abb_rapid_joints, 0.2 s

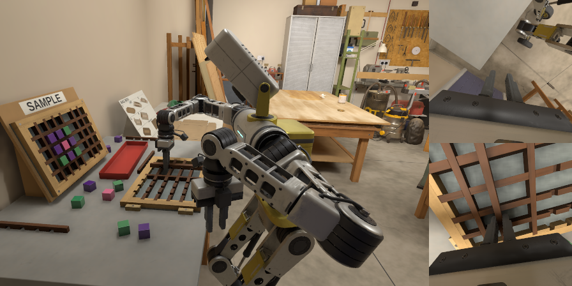R joints 90 63 -91 121 92 -83 -108, 374 -222 37, 2 11 -99, 23 97 12, 11. L joints 145 94 -120 139 -72 109 -29, 249 330 131, 0 -1 -100, -98 -22 0, 23. Torso joints 356. Base. Camera 349 851 536, -16 -92 -35, -99 16 3
T_ROB_R: MoveAbsJ [89.8,63.4,-90.8,121.4,92.0,-83.0,-108.5], vmax, fine, tool0;
T_ROB_R: g_MoveTo 11.1;
T_ROB_L: MoveAbsJ [145.0,94.0,-119.7,138.6,-72.4,108.8,-28.7], vmax, fine, tool0;
T_ROB_L: g_MoveTo 23.0;
Set_torso [355.6];
Set_base [0.0,0.0,0.0];

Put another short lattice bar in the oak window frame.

T_ROB_R: MoveAbsJ [89.7,63.4,-91.0,121.6,91.0,-83.2,-108.3], vmax, fine, tool0;
T_ROB_R: g_MoveTo 0.0;
T_ROB_L: MoveAbsJ [144.9,93.8,-119.7,138.5,-72.3,108.7,-28.6], vmax, fine, tool0;
